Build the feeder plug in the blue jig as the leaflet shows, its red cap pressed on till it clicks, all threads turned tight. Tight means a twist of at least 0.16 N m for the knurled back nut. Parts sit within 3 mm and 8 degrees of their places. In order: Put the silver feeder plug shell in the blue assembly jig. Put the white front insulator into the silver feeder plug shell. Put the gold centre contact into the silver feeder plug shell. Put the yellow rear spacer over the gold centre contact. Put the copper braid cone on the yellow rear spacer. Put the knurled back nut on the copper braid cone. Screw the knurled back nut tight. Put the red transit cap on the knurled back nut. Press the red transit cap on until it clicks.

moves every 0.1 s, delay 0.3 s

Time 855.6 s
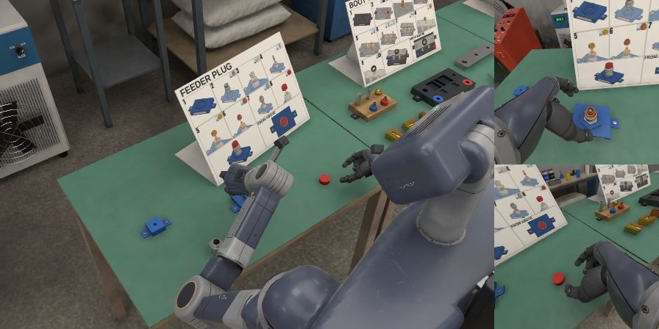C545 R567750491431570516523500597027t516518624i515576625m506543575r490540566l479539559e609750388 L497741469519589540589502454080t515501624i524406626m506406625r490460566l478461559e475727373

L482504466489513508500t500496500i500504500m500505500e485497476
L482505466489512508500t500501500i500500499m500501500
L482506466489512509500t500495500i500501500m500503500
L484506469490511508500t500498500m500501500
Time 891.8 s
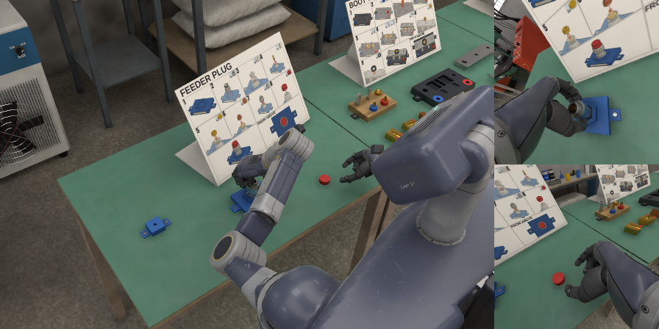C545 R567750491431570516523500597027t516518624i515576625m506543575r490540566l479539559e609751388 L502749477500600501593501464035t515479625i524429625m506428625r490459560l479460554e495716397

L499500498499535500500t505460483i498520494m499520492l501500497
L500499498500546500500r500500497l501500497e466516473
L500499498500550500500i498520494m499520492r500500497
L500500499500551500500t503464485i498519494m500519493l500500498
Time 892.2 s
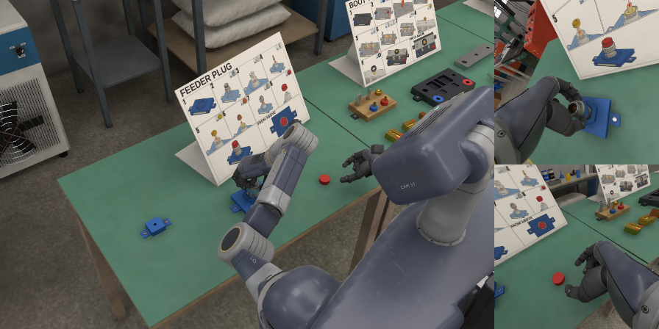C545 R567750491431570516523500597027t516518624i515576625m506543575r490540566l479539559e609751388 L502749477500600500595500468030t515475624i524430625m506429625r490460564l479461558e496715398

L500499499500551500500t502468488i498517495m500517494r500500497l500500498e473506474
L500499499500551500500t501472490i498513496m500513495l500500498
L500500499500550499500t501477493i498511497m499511496r500499497l500499498
L500499499500549499500t500484496i498507499m500508498l500499498
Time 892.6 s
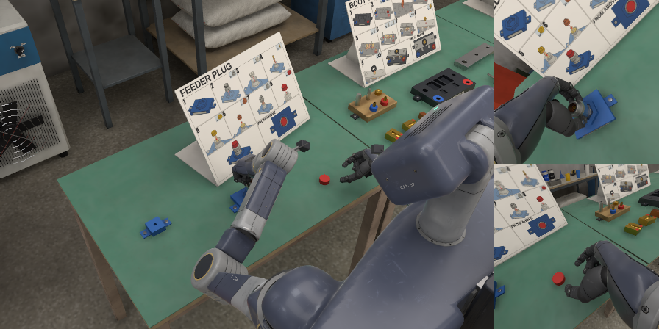C545 R567750491431570516523500597027t516518624i515576625m506543575r490540566l479539559e609750388 L502749477499600500550500413029t516475624i524431625m506430625r490460561l479461555e483722386

L500499500500549499500t500486497i499506499m500507498
L500500500500549499500t500487497r499499498l500499498
L500500499501549499500t500484496i499507499
L500500499500548500500t500486497i499506499m500506498r500499499
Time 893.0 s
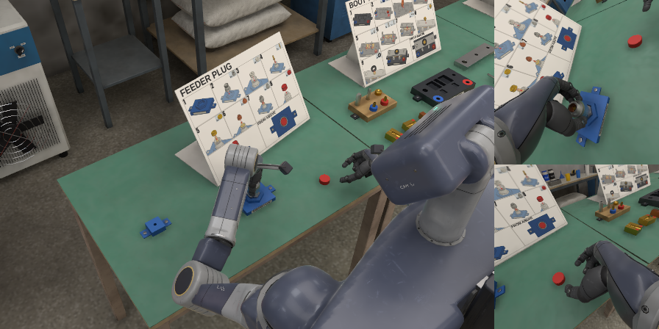C545 R567750491431570516523500597027t516518624i515576625m506543575r490540566l479539559e609750388 L502749476499600499476499403030t516475624i524431625m506430625r490459558l479460553e474720380

L501499500500538500500t500495499i500502499m500502499r500500501l500500501
L501499500500523499500t500501500i500499500m500499500r501501501
L501499499500504500500t499502500i500497500m500497500l500501501
L501500498500487501500
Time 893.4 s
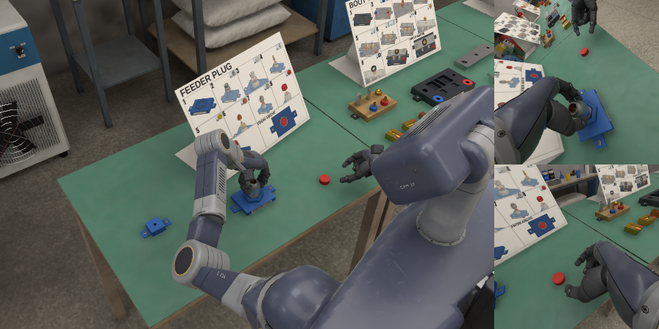C545 R567750491431570516523500597027t516518624i515576625m506543575r490540566l479539559e609750388 L502749477499600500417499444031t516476624i524431625m506430625r490459556l478459551e476710389

L500500498500470500500m500499500e485520477
L500500498500457500500i500501500
L501500498500453500500i500501500m500501500
L502499499501452500500t500501500r499500503l501500502e506526482
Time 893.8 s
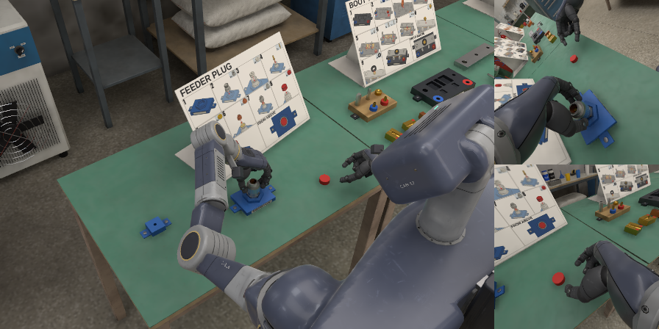C545 R567750491431570516523500597027t516518624i515576625m506543575r490540566l479539559e609750388 L502749477500600500412500452036t516479625i524428625m506428625r491460557l478460552e477708392

L501499499501451500500l501501503
L500499499500451500500l500500502
L500500500500451500500r500500502l500500501
L501500500500450500500
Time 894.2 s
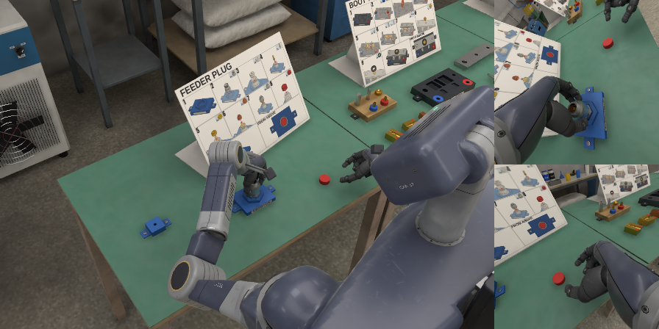C545 R567750491431570516523500597027t516518624i515576625m506543575r490540566l479539559e609750388 L502749477499600500462500408036t516479624i524429625m506428625r491460558l478460552e474719381

L500500499500449500500
L500500499499449501500
L500499499499449501500e530483532
L500499498499449501500t499498500i500501500r500500504l501501505
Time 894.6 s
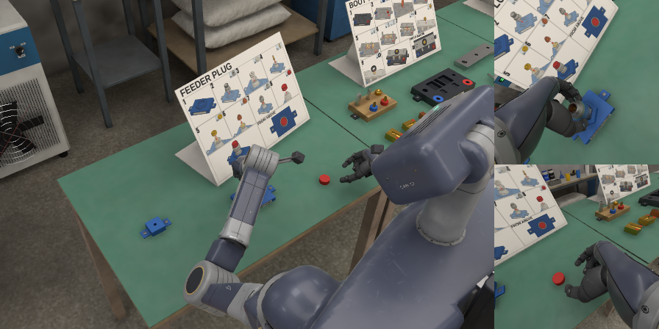C545 R567750491431570516523500597027t516518624i515576625m506543575r490540566l479539559e609750388 L502749477500600501535501406036t516480624i524429625m506428625r490460561l478460555e481723383

L500499498500458501500t499495500i500503500m500499500r500500505
L501499498500471500500t500496500i500501500m500501500
L500500498499490500500t502480495i499509498m500509498r500499500l500499500
L500500498499508500500t504466487i498517495m500517494r500500497l500500497
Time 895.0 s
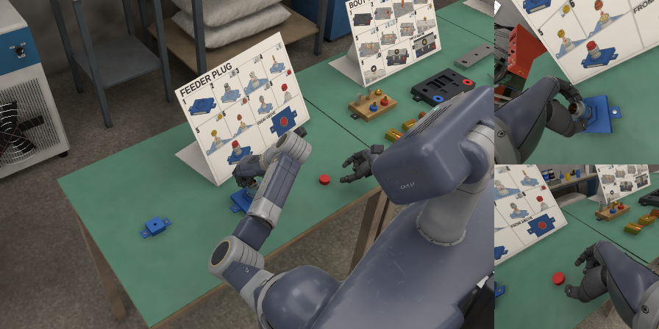C545 R567750491431570516523500597027t516518624i515576625m506543575r490540566l479539559e609750388 L502749477500600501590501457036t516480624i524429625m506428625r490460562l479461556e494718395

L500500498499525500500t505461483i497520493m499519492
L500500498500538500500t503470489i498516495m500515494r500500497l501500497e471516478
L499499498500545500500t502473491m500515496r500500497l501499497
L499499499500546500500t502472490m500515495
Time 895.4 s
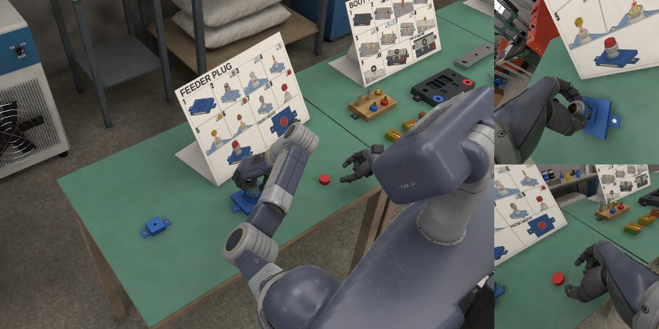C545 R567750492431570516523500597027t516518624i515576625m506543575r490540566l479539559e609750388 L502749477499600501597501474030t515475624i524431625m506429625r490459565l479461558e499715399

L500500499500546500500t501472490i498515496r500500497l500500498
L500500499500546500500t501475492i498513497m500512496r500500497l500500498e475504478
L500500499500546500500t500480494i498510498m501510497l500500498
L500500499500546499500t500483495i498509498m501508497r500499498l500499498
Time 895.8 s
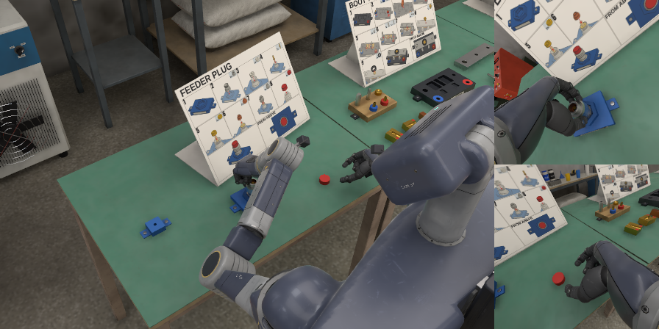C545 R567750491431570516523500597027t516518624i515576625m506543575r490540566l479539559e609750388 L502749477499600500563501422029t516475624i524431625m506430625r490460561l479460555e486722388

L500501499500546499500t499485496i498508498m500507498
L500501499500546500500r499499499l500499499
L500501499500546500500t500482496i499509498m500508498r499499499l500499499
L500502500500546500500t501476493i499512497m500511497
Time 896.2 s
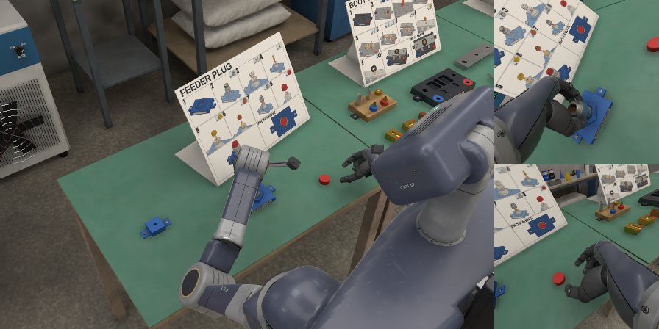C545 R567750491431570516523500597027t516518624i515576625m506543575r490540566l479539559e609750388 L502749477499600500498500400030t516476624i524431625m506430625r491460558l479460552e477723380

L500501500500538500500t501472491i498513496m500512496r500499499
L500502499500527500500t501473491i498512497r500499499
L501502499500516500500t500474492m500510497
Lr500499499
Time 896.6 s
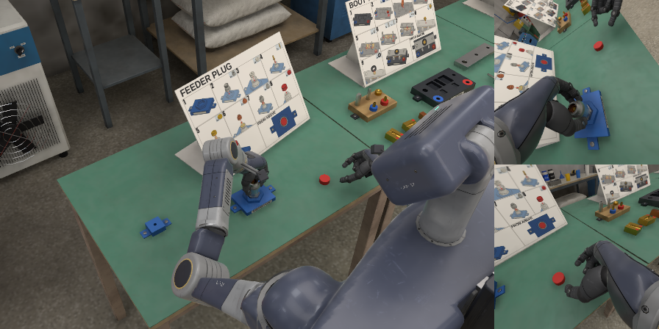C545 R567750491431570516523500597027t516518624i515576625m506543575r490540566l479539559e609750388 L502749477499600501434500425030t516476624i524432625m506431625r490458557l478459551e475716384

L501502500499501500500
Lt499477493i499510497m500509497
Lt499478494i499510498m500508497
L501502499
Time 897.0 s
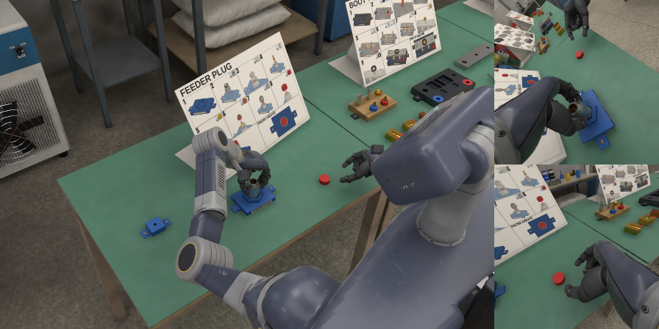C545 R567750491431570516523500597027t516518624i515576625m506543575r490540566l479539559e609750388 L502749477500600501417501445030t516476624i524432625m506431625r490457556l478459551e476712389

L501502499500504500500t500467488i498515496m500513495
L501502499500510500500t501466487i498516495m500514495
L501502500499513501500t501465487i497517495m500515495
L501502500499513501500
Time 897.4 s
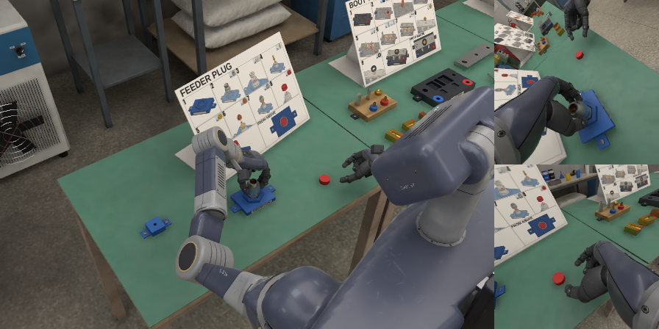C545 R567750491431570516523500597027t516518624i515576625m506543575r490540566l479539559e609750388 L502749477500600501416501445030t516476624i524432625m506431625r490457556l478459551e477711389

L501502500500514501500t501467488i497516495
L501502500500514501500t501468489i498515496m500514495
L501501499499510500500t500471490i498514496m500512496
L501502499499504500500t500473491i498513496
